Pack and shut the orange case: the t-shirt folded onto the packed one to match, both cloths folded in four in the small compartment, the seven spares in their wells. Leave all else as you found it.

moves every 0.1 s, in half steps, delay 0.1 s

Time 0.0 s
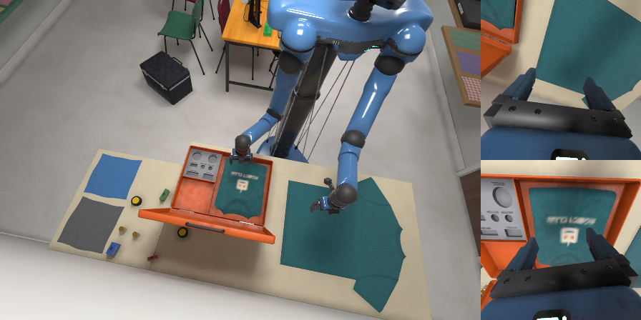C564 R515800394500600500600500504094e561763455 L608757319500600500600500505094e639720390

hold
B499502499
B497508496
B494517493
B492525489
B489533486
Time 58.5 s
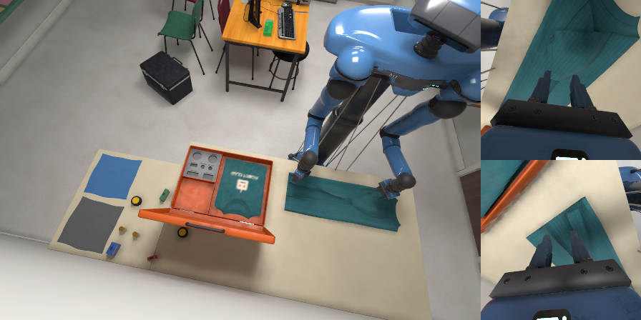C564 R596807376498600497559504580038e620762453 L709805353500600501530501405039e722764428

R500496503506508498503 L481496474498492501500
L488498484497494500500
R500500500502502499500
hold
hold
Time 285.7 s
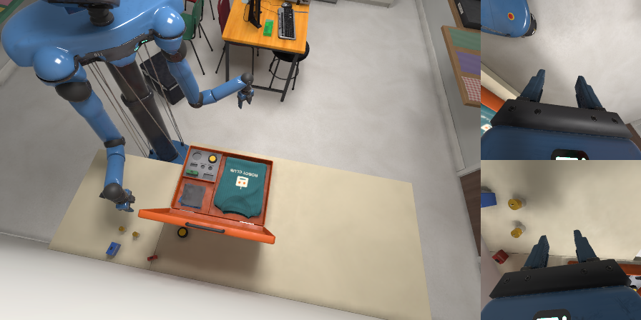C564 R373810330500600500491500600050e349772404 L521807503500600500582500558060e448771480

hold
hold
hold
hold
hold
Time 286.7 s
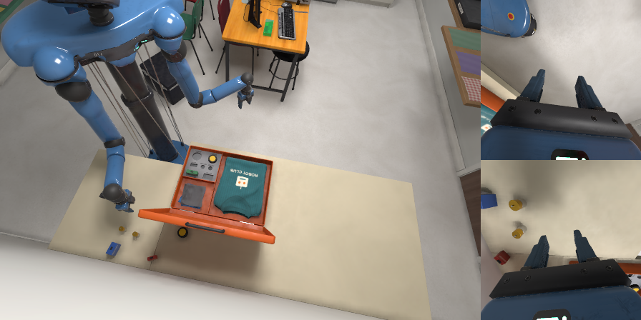C564 R374810329500600500494500600050e349772403 L521807503500600500582500558060e448771479

R502500479500516500500
R502500476500518500500
R503502473500520500500
R505504469500524500500
R506504464500528500497
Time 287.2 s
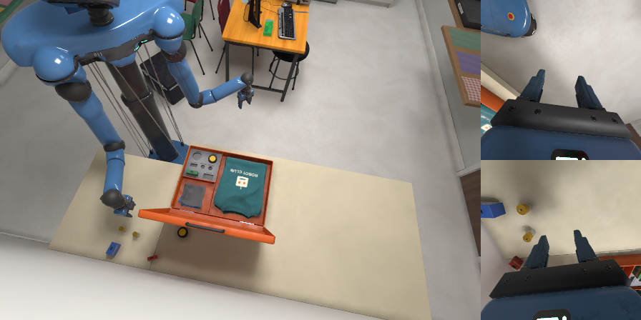C564 R374811323500600500511500599050e351771397 L521807502500600500582500558060e448771479

R505506459500530500500
R504508458499530498500
R505510456497532500500
R504514455498534501500
R504516455500534500500
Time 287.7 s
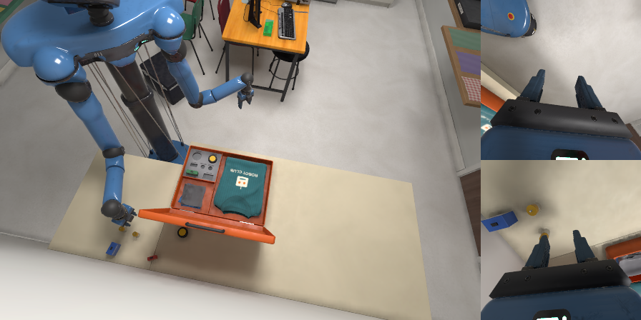C564 R376813311500600500540500592047e353769388 L521807502500600500582500558060e448771479

R504516458499534498500
R503518460499530498500
R505522462500528500497
R504534465500524500497
R503548470498518501500
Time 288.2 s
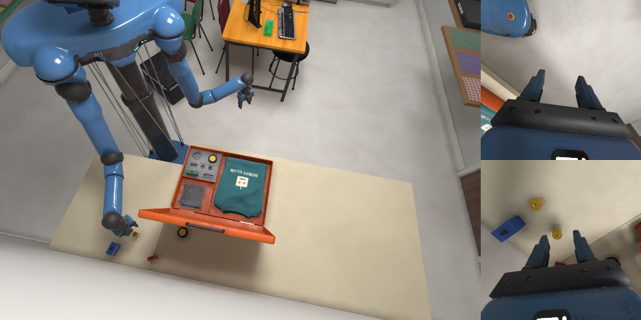C564 R377821299500600501566500575047e356764375 L521807503500600500582500558060e448771479

R500550483498510501497
R501544494499504498500
R500538500499502498500
R498534501
R500520500
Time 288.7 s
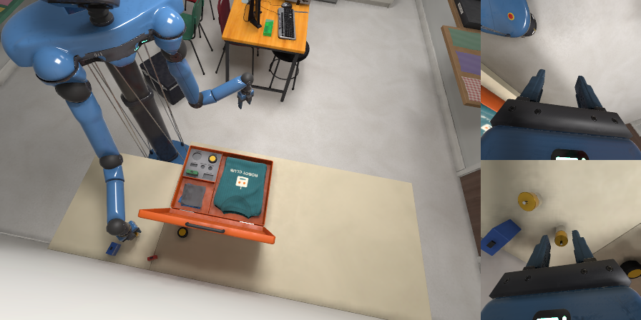C564 R377833297500600500570500571044e357762373 L521807502500600500582500558060e448771479

hold
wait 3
R498500501500500500460
R498500501500500500460
R500500500500500500460
R500500500500500500460
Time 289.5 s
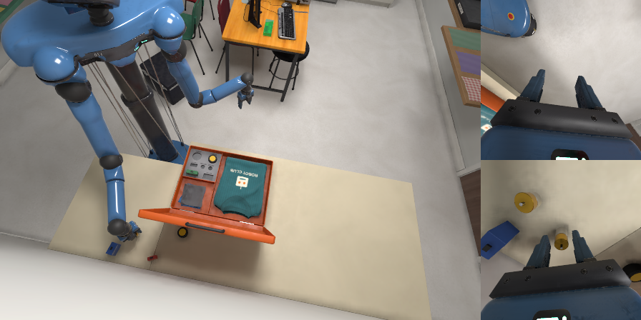C564 R377834297500600500570500571034e357762373 L521807502500600500582500558060e448771479

R500498500500500500473
hold
hold
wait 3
R501486502
R501472504500498500500
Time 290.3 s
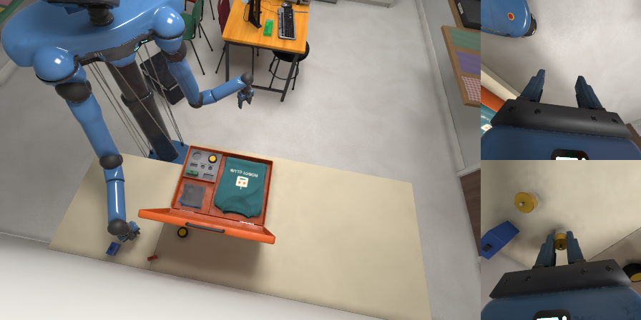C564 R377833297500600500570500571024e357763373 L521807502500600500582500558060e448771479

R501464504
R502464506500498500500
R502466506500496500500
R501468509
R500472510500498500500
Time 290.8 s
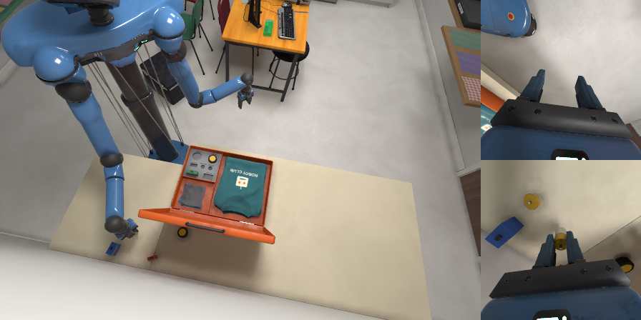C564 R378823298500600500568500573024e356764376 L521807502500600500582500558060e448771479

R501478512500498500500
R503484515500496500500
R506486518500494500500
R508488521500494500500
R510488527500496500500
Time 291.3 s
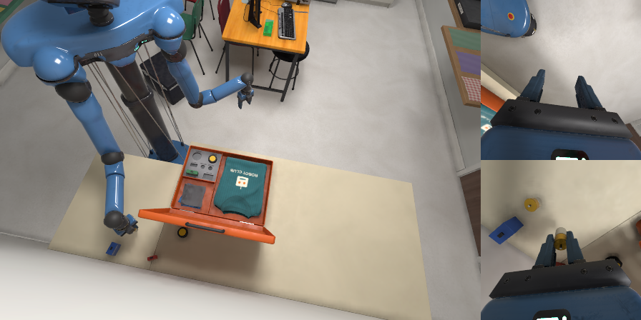C564 R379819303500600499565500576024e356766380 L521807502500600500582500558060e448771479

R515488534501494502500
R519488540500494500500
R521488546502494499500
R526488553502492499500
R531488559500492500500
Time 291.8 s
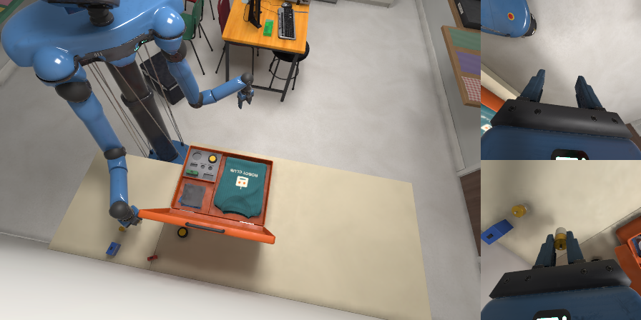C564 R384816315500600500561500580024e356769388 L521807502500600500582500558060e448771479

R535488566500492500500
R539490571500492500500
R542492575502492499500
R546492577502492499500
R549494578502490499500
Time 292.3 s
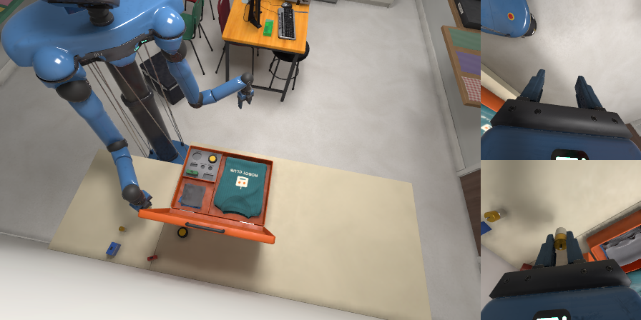C564 R395813335500600499554501584024e354771401 L521807502500600500582500558060e448771479

R550494580503490500500
R551496577500492500500
R552498571500490500500
R553498566502490499500
R555498562502490499500
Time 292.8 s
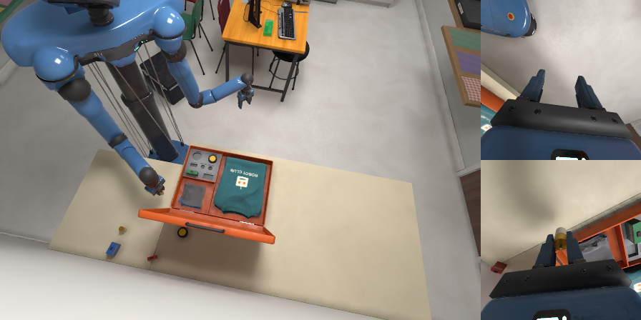C564 R409812355499600499546501589024e352772407 L521807503500600500582500558060e448771479

R558500556502490499500
R563500553502492499500
R569500551502492499500
R574500550500490500500
R574500548500490500500
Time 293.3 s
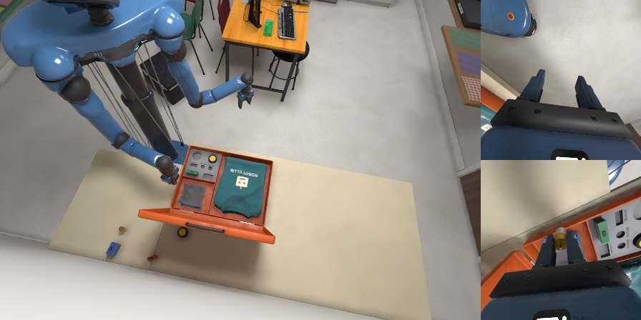C564 R427812370499600500538501593024e359771406 L521807502500600500582500558060e448771479

R573500546502492499500
R572502544502492499500
R567502541500492497500
R564500537500492497500
R559500534500492500500
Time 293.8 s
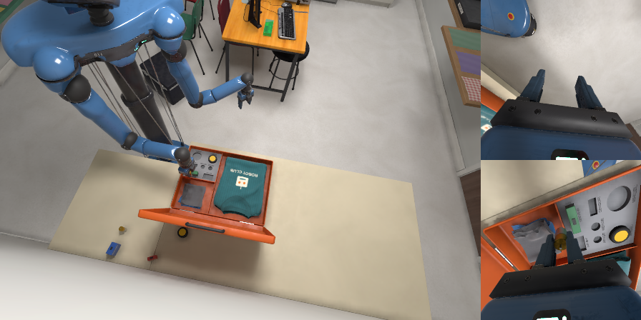C564 R446813382500600500531500595024e371769405 L521807502500600500582500558060e448771479

R555500532500492500500
R548502529502494499500
R544502527502494499500
R539502526500494500500
R534500523499494498500
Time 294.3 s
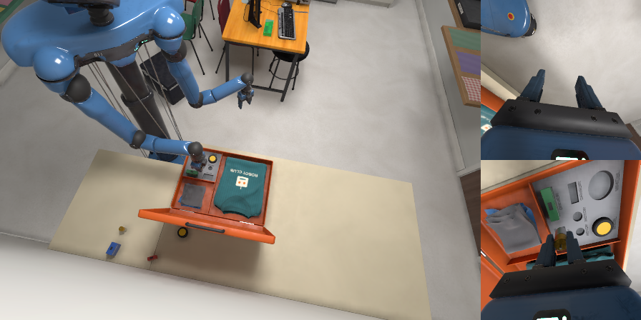C564 R458814389499600500525500597024e380765405 L521807502500600500582500558060e448771479

R530500520499494498500
R526502518500494500500
R520504518
R516508515502496499500
R514514512
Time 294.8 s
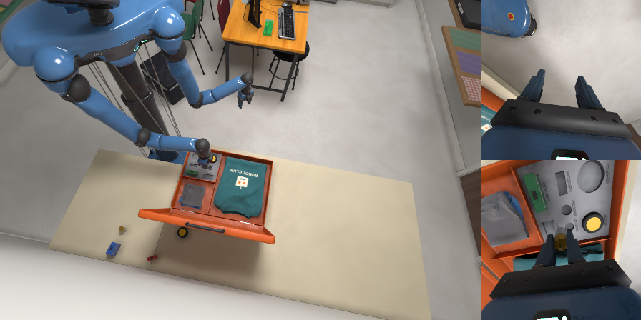C564 R466815395500600500520500598024e387762407 L521807503500600500582500558060e448771479

R513522511500498500500
R511526512500498500500
R511528512500496500500
R509530509
R507526507
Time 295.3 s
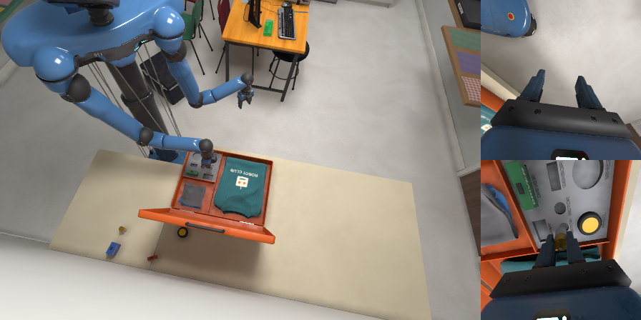C564 R469823398499600500517500599024e390761408 L521807503500600500582500558060e448771479

R504516505
hold
hold
hold
R500498500
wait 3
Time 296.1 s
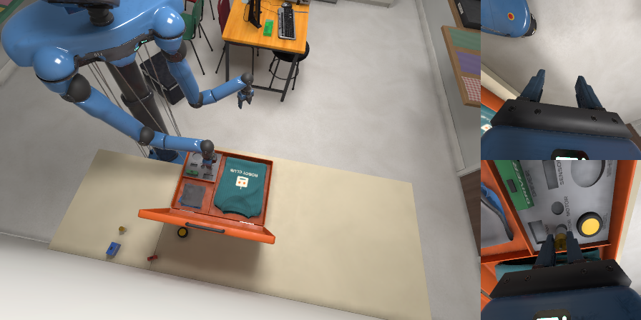C564 R470825399499600500517500599024e391760408 L521807502500600500582500558060e448771479

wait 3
R500500503
R501502504
R500506503
R500508503
R498510501
R500512500
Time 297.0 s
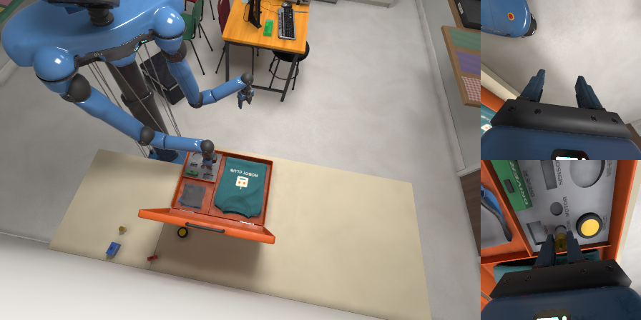C564 R470827400499600500517500599024e391760408 L521807503500600500582500558060e448771479

R500510500
R500508500
R500510500
R500510500
R500510500
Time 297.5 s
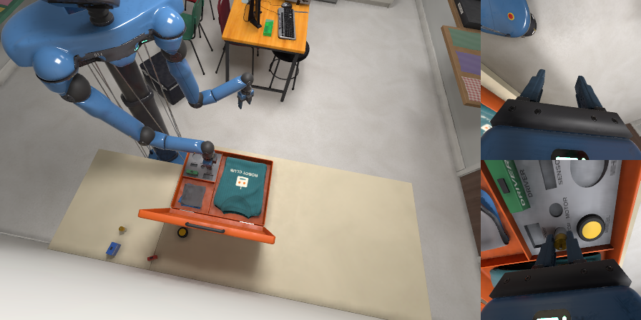C564 R470830399499600500517500599024e392760408 L521807502500600500582500558060e448771479

R500510500
R500510500
R500508500
hold
hold
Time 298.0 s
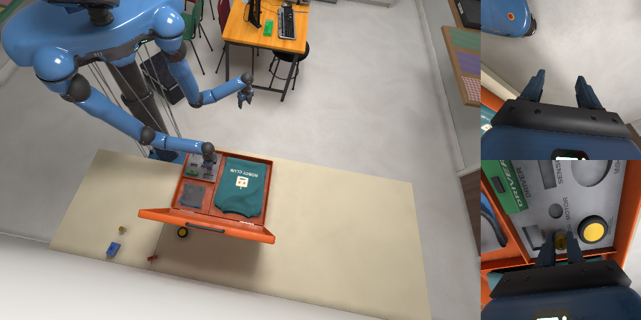C564 R470832399499600500517500599024e392760408 L521807503500600500582500558060e448771479

hold
R502500499
hold
hold
hold
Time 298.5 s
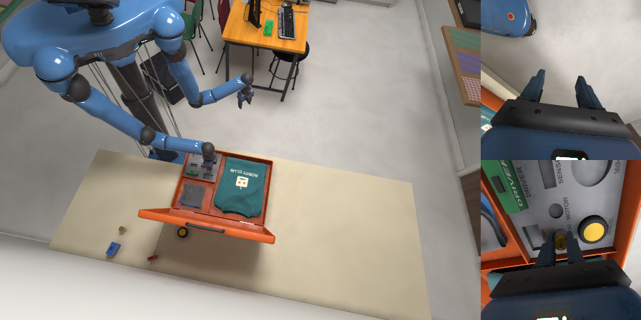C564 R470832399499600500517500599024e392760408 L521807503500600500582500558060e448771479

R500500500500500500500
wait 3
R500500500500500500514
R500502500499500498512
R498504501
hold
R498504501502498499500
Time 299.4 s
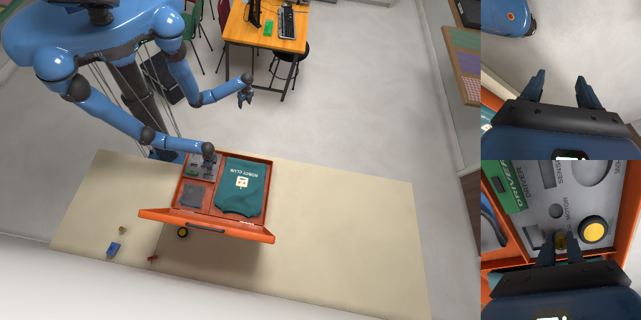C564 R470832399500600500517500599032e392760408 L521807503500600500582500558060e448771479

hold
R500500500500500500500
hold
hold
hold
R500496500
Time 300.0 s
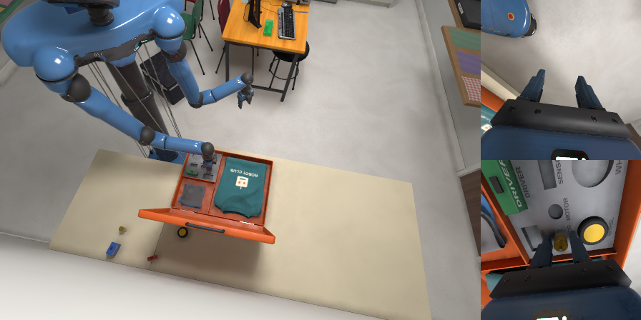C564 R470832400500600500516500599036e392760408 L521807503500600500582500558060e448771479

R500484500
R500470500
R500454500
R500448500
R498466501
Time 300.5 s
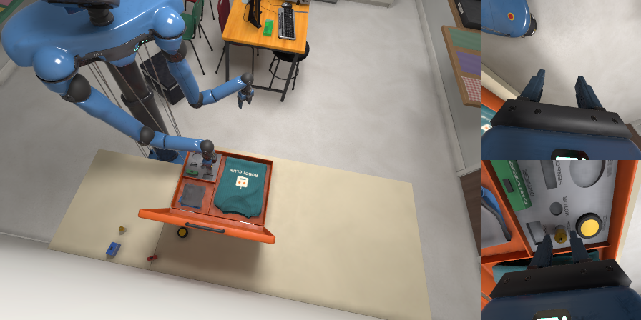C564 R470823399500600500516500599036e391761408 L521807503500600500582500558060e448771479

hold
hold
hold
R491486494500504500500
R480472490500508500503
R476470490500510500500
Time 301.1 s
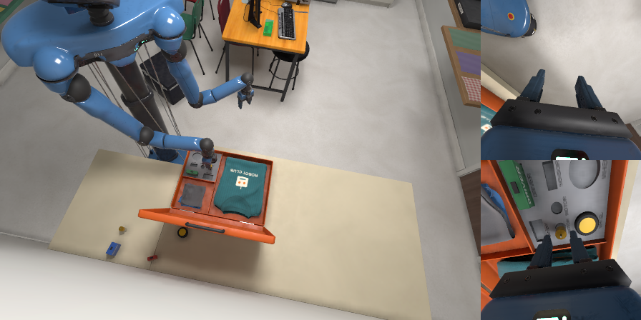C564 R469821399500600500518500598036e390761408 L521807502500600500582500558060e448771479

R474472492500510500500
R472474488500508500500
R471474487500508500500
R467478489500510500500
R465482486500512500500
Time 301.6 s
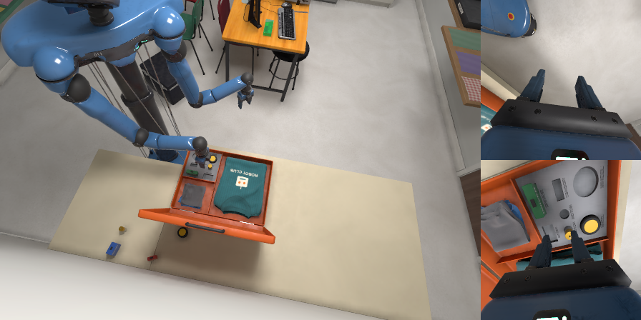C564 R461812396500600500527500596039e382765407 L521807503500600500582500558060e448771479

R460486482500514500500
R457488482498516501503
R453490480497516500500
R448490476499516498504
R440490472499518498500
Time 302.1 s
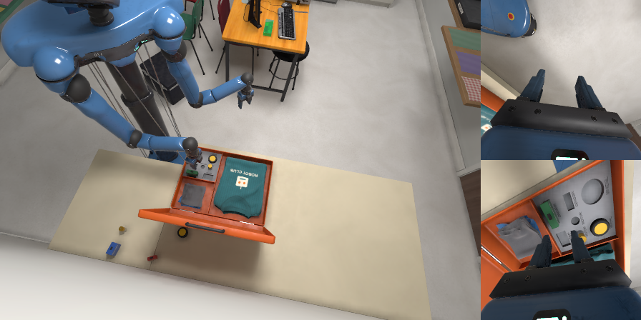C564 R449809391501600499541500591043e371769407 L521807503500600500582500558060e448771479

R436490470499520498500
R433490465499522498500
R429490463497524500503
R423490459497524500500
R420490454497524500500
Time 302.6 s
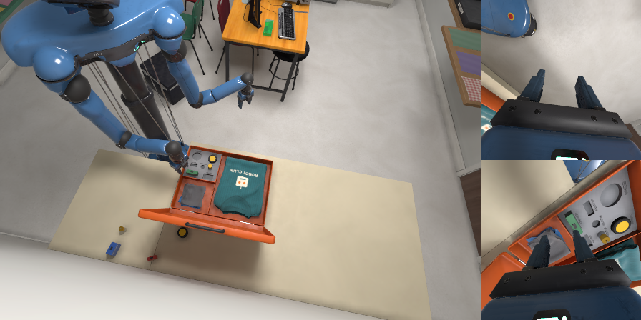C564 R430806381503600497558500581046e356772409 L521807502500600500582500558060e448771479

R418492451497526500500
R418494448498528497500
R417494444498528497500
R418496441497528500504
R423498438497528500500
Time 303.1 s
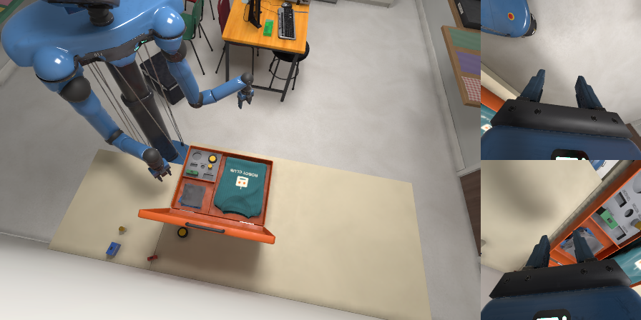C564 R408803367505600495577499563046e344772415 L521807503500600500582500558060e448771479

R427498434496528498505
R432500431494528499500
R437502427496528501500
R438502421496528501500
R438504419496528501500
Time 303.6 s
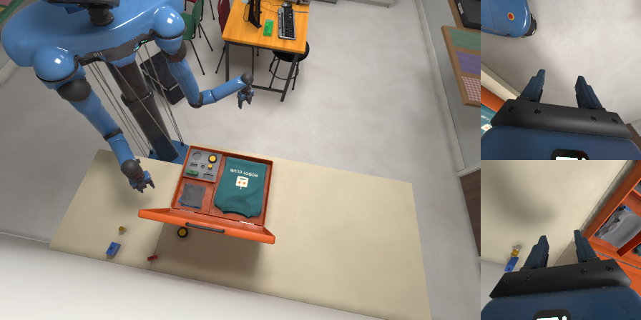C564 R389803348505599491591499540051e345772415 L521807503500600500582500558060e448771479

R441506419496526501500
R444506417494526502503
R447506417494526502500
R451508419496524501500
R455508421496524501500
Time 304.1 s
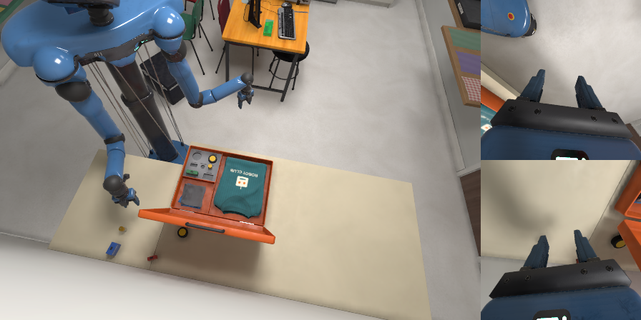C564 R373805326502599487599500516054e349772404 L521807503500600500582500558060e448771479

R460508425496522501500
R465508429494520499500
R468508432494520499500
R471508440497520500500
R474508444497518500500
